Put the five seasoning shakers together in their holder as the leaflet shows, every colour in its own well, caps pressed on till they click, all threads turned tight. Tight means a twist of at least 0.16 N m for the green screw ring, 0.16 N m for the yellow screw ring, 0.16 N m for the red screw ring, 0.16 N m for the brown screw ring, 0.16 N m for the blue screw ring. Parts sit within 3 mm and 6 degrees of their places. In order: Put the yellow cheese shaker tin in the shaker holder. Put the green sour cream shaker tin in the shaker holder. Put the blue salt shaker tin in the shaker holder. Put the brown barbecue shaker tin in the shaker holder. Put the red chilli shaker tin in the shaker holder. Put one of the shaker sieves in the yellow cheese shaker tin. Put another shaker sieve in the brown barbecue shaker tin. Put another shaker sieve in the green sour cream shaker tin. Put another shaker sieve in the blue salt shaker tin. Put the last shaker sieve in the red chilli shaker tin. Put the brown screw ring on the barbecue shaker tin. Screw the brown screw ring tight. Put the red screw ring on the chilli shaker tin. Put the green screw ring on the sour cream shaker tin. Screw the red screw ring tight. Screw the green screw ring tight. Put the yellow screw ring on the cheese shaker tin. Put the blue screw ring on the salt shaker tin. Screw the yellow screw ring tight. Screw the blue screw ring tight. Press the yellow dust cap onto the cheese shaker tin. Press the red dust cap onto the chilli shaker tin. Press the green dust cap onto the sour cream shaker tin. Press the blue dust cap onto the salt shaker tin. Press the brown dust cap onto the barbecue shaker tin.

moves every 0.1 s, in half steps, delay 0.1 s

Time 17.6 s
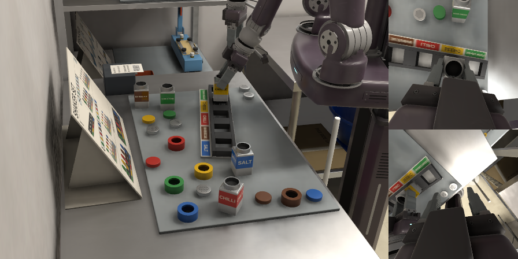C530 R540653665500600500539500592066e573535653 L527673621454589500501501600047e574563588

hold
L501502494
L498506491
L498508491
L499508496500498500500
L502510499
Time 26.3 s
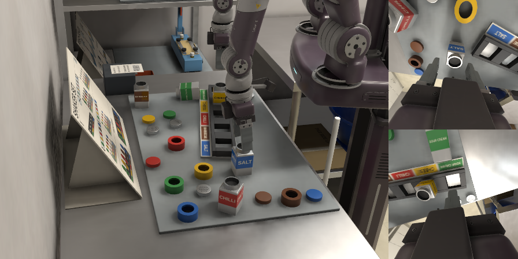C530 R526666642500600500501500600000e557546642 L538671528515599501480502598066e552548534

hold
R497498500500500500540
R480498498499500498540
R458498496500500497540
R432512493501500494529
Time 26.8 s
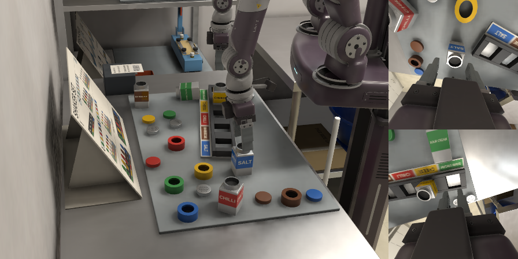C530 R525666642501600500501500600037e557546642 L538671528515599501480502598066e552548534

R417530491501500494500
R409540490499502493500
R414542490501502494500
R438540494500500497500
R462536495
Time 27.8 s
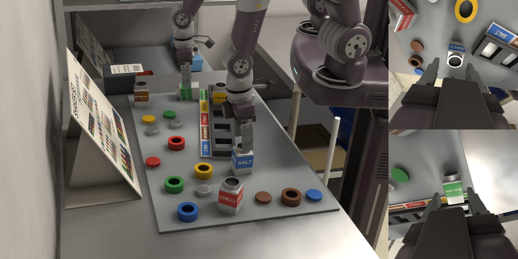C530 R499679639508600500501500600066e538567640 L539671528515599501480502598066e552547534

R503526503499500493500
R501538502
R501540502
R501528502
R504512502
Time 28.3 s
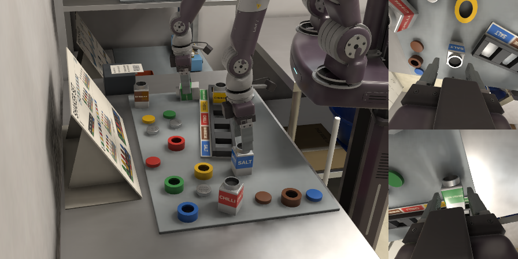C530 R499686639511599499501501600066e535573640 L538671528515599501480502598066e552547534

hold
hold
hold
R500500500500500500478
hold
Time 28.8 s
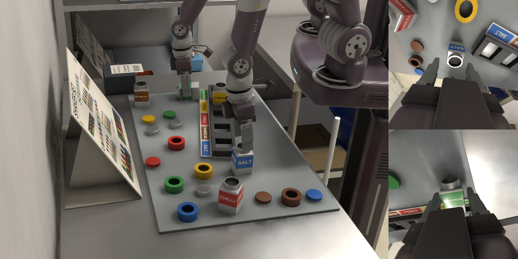C530 R499688639511599499501500600066e534574640 L538671528515599501480502598066e552547534

hold
hold
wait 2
R503486500501510502490
R503474500500522503500
R500474500501544507500
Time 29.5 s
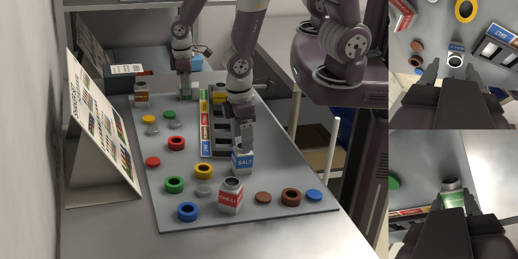C530 R499687639511599499504500600048e534574640 L538671528515599501480502598066e552547534

R499484498502564512500
R496490498505576512500
R493490498505580512500
R493492498504580507500
R495492497504578505500
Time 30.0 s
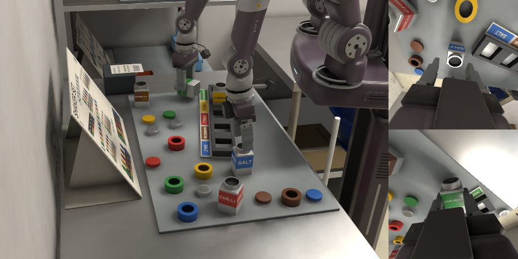C530 R498683639501600498557501582047e537568640 L538671528515599501480502598066e552547534

R495494497501576502500
R496496495500578500500
R496498495500580500500
R493498495500578500500
R493498495500578500500
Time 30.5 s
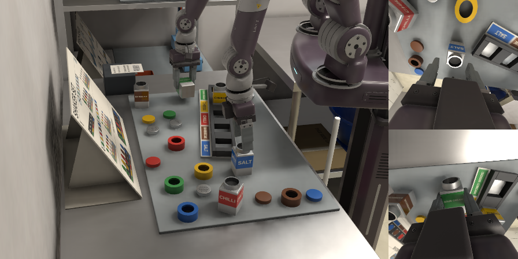C530 R496683637499600500597501525047e538568639 L538671528515599501480502598066e552547534

R495500497500578500500
R496502495498578501500
R496504495498574501500
R497512497500552500500
R496518498500526500500
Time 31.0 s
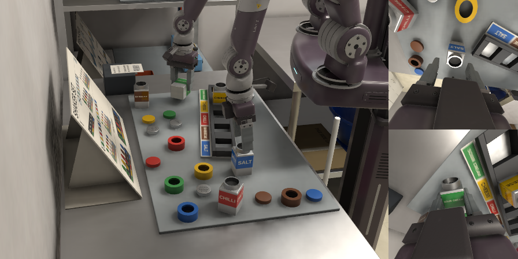C530 R494683636499600499590501457047e537569638 L538671528515599501480502598066e552547534

R499514498500510500500
hold
hold
hold
R500500500
R500502500501500502500
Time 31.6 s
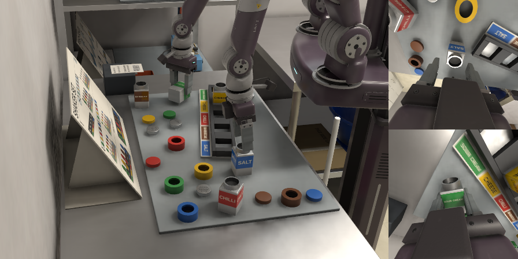C530 R494686636499600499584500446047e536572638 L539671528515599501480502598066e552547534

R500506500
R502506499
R503506500
R503506500
hold
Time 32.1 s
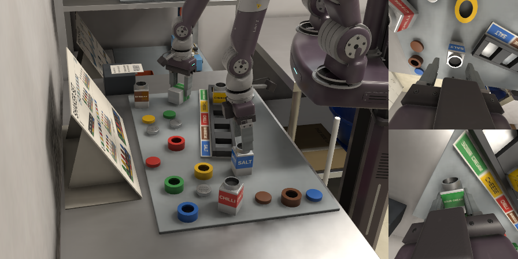C530 R493688635499600500584501446047e535573638 L538671528515599501480502598066e552547534

hold
hold
R503498500500500500519
hold
hold
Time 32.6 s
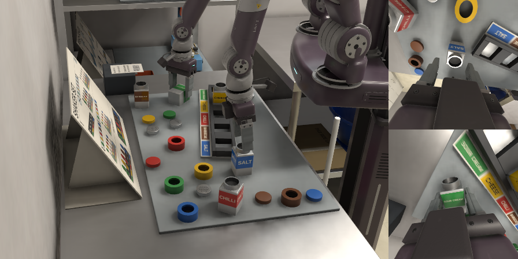C530 R493689635499600500584501446066e535574638 L538671528515599501480502598066e552547534

R501500502
R501498502495500504500
R504496502488500507500
R504496502479500512500
R503494503473500517500
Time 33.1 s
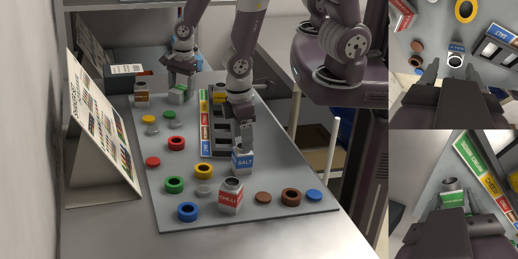C530 R494688635495600495584501446066e535573639 L538671528515599501480502598066e552547534

R505494503470500520500
R505494506468500521500
R504496507467500522500
R502496506465500524500
R501496504465500524500
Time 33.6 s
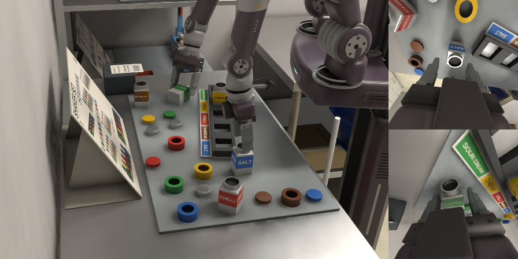C530 R494688637479592468584501446066e541573649 L538671528515599501480502598066e552547534

R503498503465500524500
R504500505465500524500
R504500505467500522500
R504500505470500520500
R504500505476500518500
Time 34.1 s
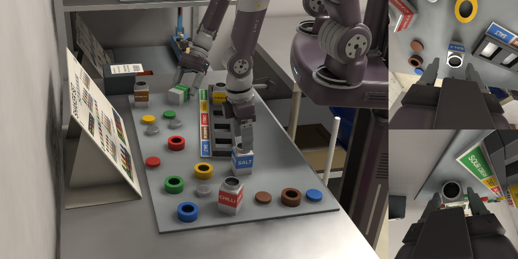C530 R495688638462573443584501446066e547583660 L538671528515599501480502598066e552548534

R503500503482500512500
hold
hold
hold
hold
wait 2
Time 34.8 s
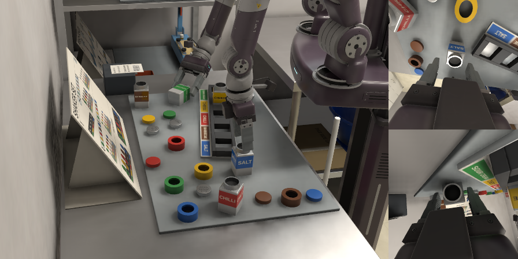C530 R495688639458564436584501446066e548589665 L538671528515599501480502598066e552548534

R503498497
hold
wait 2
R501498502500500500478
hold
hold
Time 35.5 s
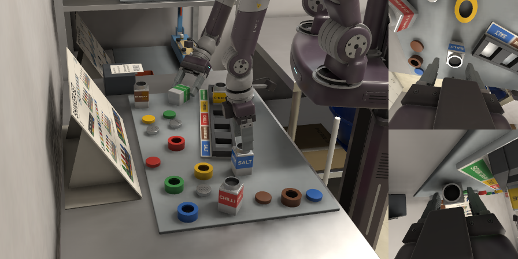C530 R495688638458564436584501446061e548588665 L538671528515599501480502598066e552548534

hold
R502500499
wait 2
R502468499500500500490
R503434497
R503406497
R504402499501498504500
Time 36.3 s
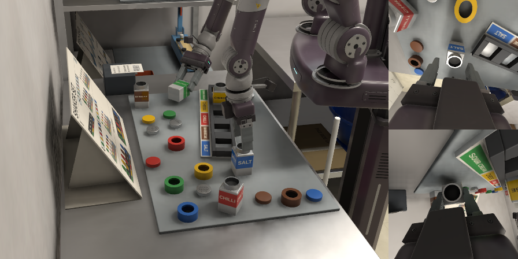C530 R495682638458564436584501445047e550583664 L538671528515599501480502598066e552548534

R503418500508488516500
R503444500518476532500
R506464501525464539500
R508474501530454543500
R511478501531450541500
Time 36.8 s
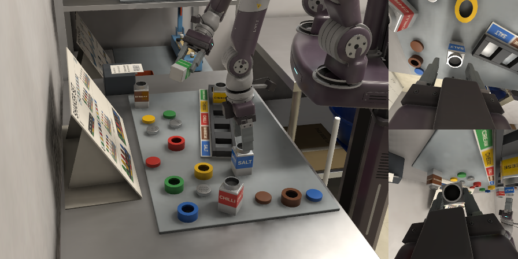C530 R496664638455564437589524460047e557569661 L538671528515599501480502598066e552548534

R514480501531450541500
R520484502530450540500
R523486502530450537500
R523490502530450537500
R523492502529450538500
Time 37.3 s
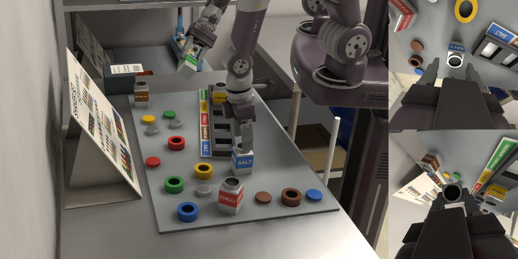C530 R500660639460566436579560513047e562566660 L538671528515599501480502598066e552548534

R524494504526448538500
R525496502525448537500
R525498502525446537500
R525498502525448537500
R527498504525448537500
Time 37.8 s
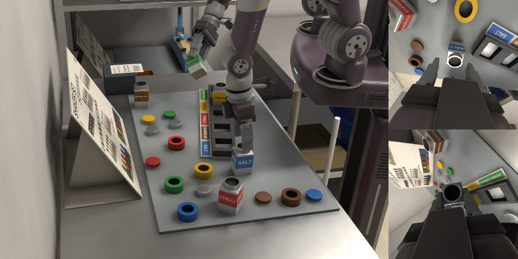C530 R506659640467569436538572558047e566566659 L538671528515599501480502598066e552548534

R527500504522446536500
R525500502521446535500e498494504 Le501500502
R524498504521444538500e494484505 Le503500503
R524500504521446538500e494482505 Le503500503
R527500504519444536500e495486504 Le503500503
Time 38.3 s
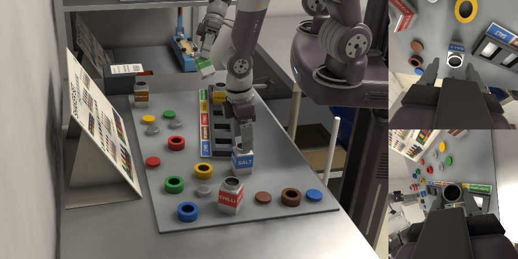C530 R512659641475572436480561577047e567564660 L538671528515599501480502598066e552548534

R527498504518444537500e494486505 Le503500503
R525500502516444536500
R525502502516442536500
R525502502515442537500
R525502502514442535500
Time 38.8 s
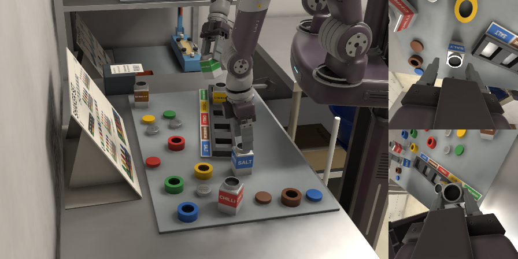C530 R518660642483576437428534560047e567562660 L539671528515599501480502598066e553548534

R525506502512442534500
R524508504512440534500
R522512505508442532500
R523520502504454520500
R523530502498470507500
